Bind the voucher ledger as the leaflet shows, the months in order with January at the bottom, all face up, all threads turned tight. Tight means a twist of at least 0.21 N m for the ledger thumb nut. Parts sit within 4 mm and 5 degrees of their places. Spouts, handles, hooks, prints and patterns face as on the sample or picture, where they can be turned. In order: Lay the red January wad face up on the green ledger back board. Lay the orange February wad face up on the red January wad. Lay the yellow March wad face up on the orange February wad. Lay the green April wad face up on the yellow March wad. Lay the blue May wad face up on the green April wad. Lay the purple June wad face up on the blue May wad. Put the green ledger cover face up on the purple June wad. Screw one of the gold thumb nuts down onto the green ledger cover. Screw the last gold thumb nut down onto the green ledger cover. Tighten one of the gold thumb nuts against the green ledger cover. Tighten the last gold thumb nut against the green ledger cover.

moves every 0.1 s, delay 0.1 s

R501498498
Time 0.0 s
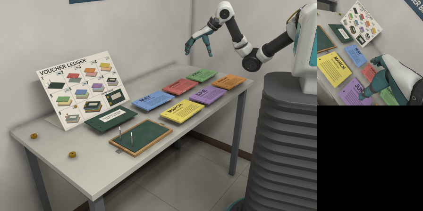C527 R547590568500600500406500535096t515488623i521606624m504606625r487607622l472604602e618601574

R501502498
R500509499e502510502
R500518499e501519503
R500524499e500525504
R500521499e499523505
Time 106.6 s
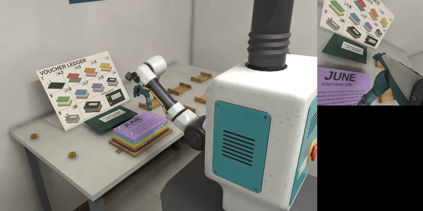C527 R480628511500600500455499589096t515475617i521617618m504619617r488622612l471619591e534619435

Rt502513506i500488506m500488507r500488508l501487511
Rt500507503m500491505
Rt499503501r500491505
Rl500497502
hold
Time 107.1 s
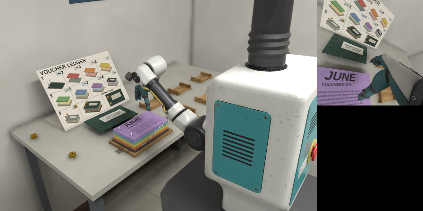C527 R480628511500600500455499589096t515488623i521605624m504606625r488608621l472606601e534619435

Rr500499500
hold
B500498501
B502491505
B505480512
B508469519
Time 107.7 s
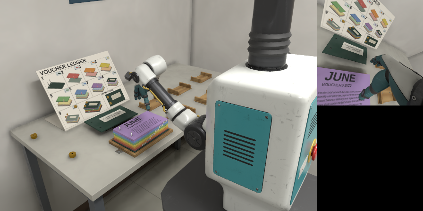C527 R479627513500600501454499589096t515488623i521605624m504606625r488607621l472605602e534619439

R502500503499500500500 B510460524
B512452529
B514446533
B515442535
B515441535
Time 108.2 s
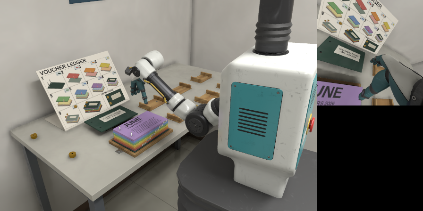C527 R474628530500600500444500583096t515488623i521605624m504606625r488607621l472605602e537619462

B515441536
B515443535
B514448532
R500498497 B512454528
B509462523
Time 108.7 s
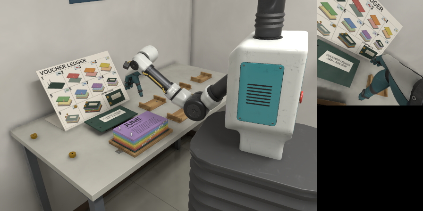C527 R465628548500600500434500575096t515488623i521605624m504606625r488607621l472605602e536619488

B507472517
B504482511
hold
hold
hold
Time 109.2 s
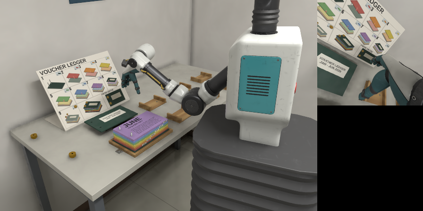C527 R462627551500600500432500573096t515488623i521605624m504606625r488607621l472605602e536619494

hold
hold
hold
hold
hold
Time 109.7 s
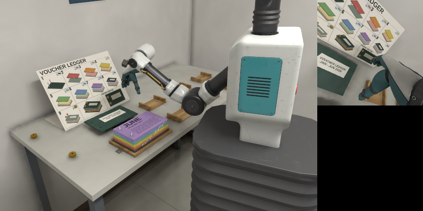C527 R463628552500600500432500573096t515488623i521605624m504606625r488607621l472605602e536619495

hold
R501498499
hold
hold
hold
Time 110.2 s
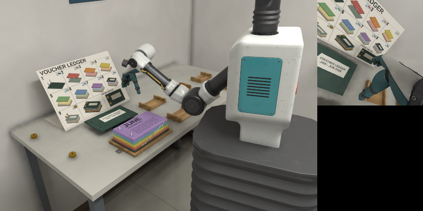C527 R463628552500600500432500573096t515488623i521605624m504606625r488607621l472605602e536619495

R500498498
R500498498498502500500t500510502i500492502m500494500r500494500l500496502
R499500499490509502500t500517501i500483501m500488500r500488500l501491505
R498503500480518503500t500515501m500488500r500488500
R498505500474524504500t500510500i500489500m500488500r500488500l500494503
R499505500472527503500t500512500i500488500m499488500r500488500l500492503
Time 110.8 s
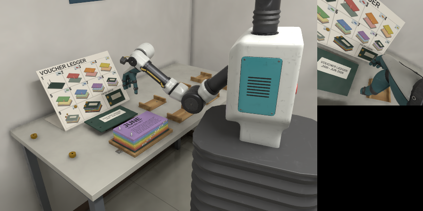C527 R462629552495598481445513582073t515504625i521589625m505594625r488595622l473596606e535616500

R500505500472528502500t500512500i500488500m499488500r500488500l500491503
R500505500473529500500t500511500i500489500m500488500r500488500l500490502
R501506500473530498500t500510500i500488500m500488500r500488500l500487500
R501506500474530496500t500509500i500489500m500488500r500488500l500489500
R502506501475531495500t500509500i500494500m500489500r500489500l500490500
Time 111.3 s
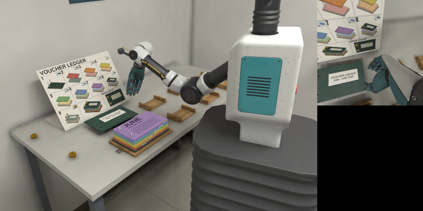C527 R461633551472578444490555583039t515519625i521571626m504575625r488576622l473580609e535610509

R503508501476530493500t500503500i500497500m500495500r500495500l500494500
R504516501476530493500t500504500m500496500r500496500
R504523500478528494500t500504499i500496499m500498499l500495500
R504525499484521496500t501513497i500492498m500496499
R502520499490512498500t500501500i499500500m500499500l500497500
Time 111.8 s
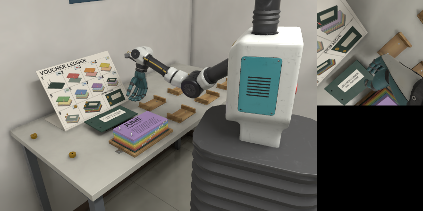C527 R461641551447556436532583547023t515528624i521565625m504566625r488567622l472570609e538609515

R501511499495505500500i500503501
R501504499
R501499499500501500500m500501500
hold
hold
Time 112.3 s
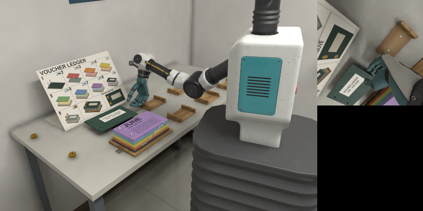C527 R461645551442552437536585538023t515528624i521566626m504566625r488566622l473568609e539609515

hold
R500506497
R499514496
R498519495501501500500
R497518494
R494512490
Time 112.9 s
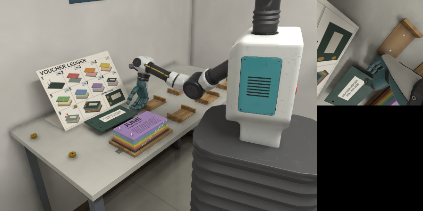C527 R460653550442553438536585538023t515528624i521566626m504566625r488566622l473568609e539611513

R491504487
R490500486
R490499487m500503501
R494499491m500504501
hold
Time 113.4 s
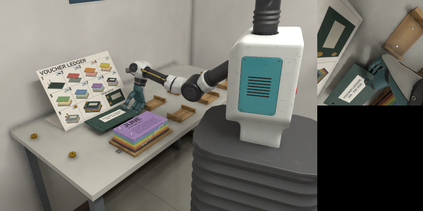C527 R455654545442553438536585539022t515528625i521566626m504564624r488566622l473568609e536610510

Rm500504502
Rm500505502
hold
Rt500506500i500494500m500496501r500495500l500495500
Rm500496500
Ri500494500m500495500r500495500l500495500
Rt500505500i500494500m500494500r500495500l500494500
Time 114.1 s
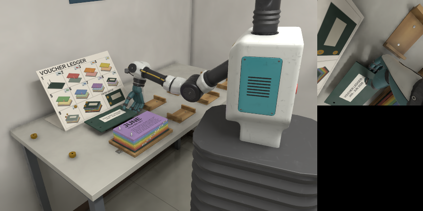C527 R455654545442553438536585539013t515533625i521561626m504561626r488562622l472564609e536611509

Rt500505500i500494500m500494500r500495500l500499500
Rt500501500i500493500m500494500r500495500
Rm500494499r500495500
Rt501512496i499494497m500498498r500492500l500498500
Rt503530488i499487494m500495497
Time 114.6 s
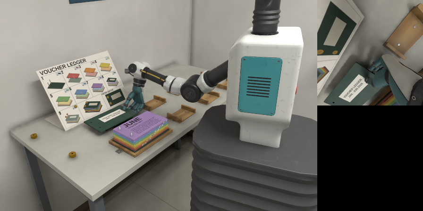C527 R455654545442553438536585539007t515532625i521555627m504553626r488555622l472563609e536611509

Rt506544477i498481490m501492495r501494497l500497499
Rt507544474i498480489m501490494r501490495l501496499
Rt506543475i497479489m501489494
R501498499499500500500t506542476r501491496l500497499
R501497500498500501500r502491496
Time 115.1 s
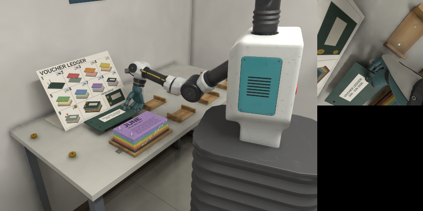C527 R455654545441552438535586538002t515537624i522554625m505553625r486553622l473560609e536611510

R502494500495500503500l500498500
R502490500492501506500
R502486500490501509500
R501483499488500511500
R502482499486500512500t504541476i497478489l500498500
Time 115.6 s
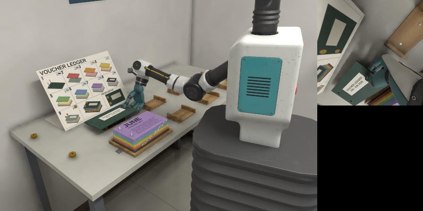C527 R455649545436536432525593526000t516538624i522554625m505552624r487550621l473558609e542611515

R501481499486500513500m500492496r501496498
R501481499486500513500
R501481499485500513500
R501482499486500513500t504542475i497480490m500494498r500498499l500498500
R501483499487500512500
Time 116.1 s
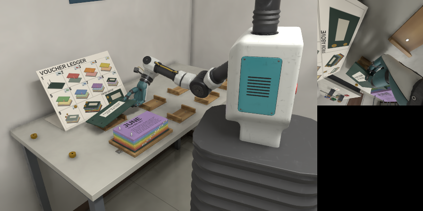C527 R455640545431503427502600502000t516537624i522552624m505550623r488548620l473556609e549610522

R501485499489500510500
R501487499492500507500
R501489498495500504500m500495498l500498500
R501492498
R501495498
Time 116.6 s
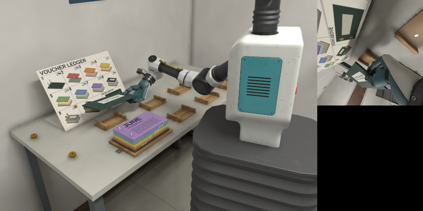C527 R456633545432483429489599487000t516537624i522552624m505551623r488548620l473554609e551609524

R501497498500500501500
Rl500498500
hold
hold
R506497494501500500500
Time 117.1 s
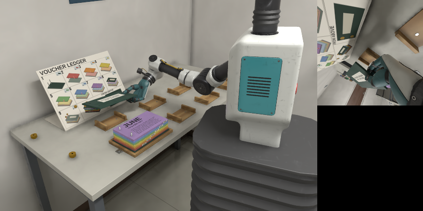C527 R456633545432483429488599487000t516537624i522552624m505551623r488548620l473551609e551609524

R514495488502500500500t503542475l500499500
R522495482503500500500
R526494478504500500500
R529493475505500500500
R530493474505500500500
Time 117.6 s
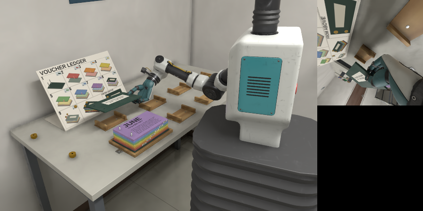C527 R465632537432488428489599493000t516537624i522552624m505551623r488548620l473550609e569618523

R530493474505500500500
R530493474505500500500m500496499
R530493474505500500500
R530494474505499500500
R529494474504499500500
